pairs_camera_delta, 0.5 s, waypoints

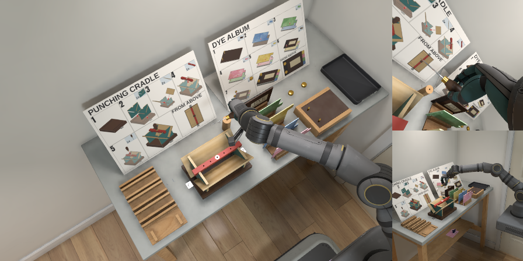R 131 -55 1086, 8 19 98, -40 -89 21, 19, tips 13 24 104, 18 56 105, 3 56 105. Base. Camera 1155, -3 -44 -90

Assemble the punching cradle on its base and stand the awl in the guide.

position x=-22 y=+29 z=-33 rotation rx=+22.9 ry=+3.3 rz=-27.2 grip=-15 thumb thumb_x=+1 thumb_y=+13 thumb_z=-4 index index_x=-1 index_y=-7 index_z=-3 middle middle_x=+1 middle_y=-6 middle_z=-2 | base forward=+0 left=+0 turn_left=+0.0
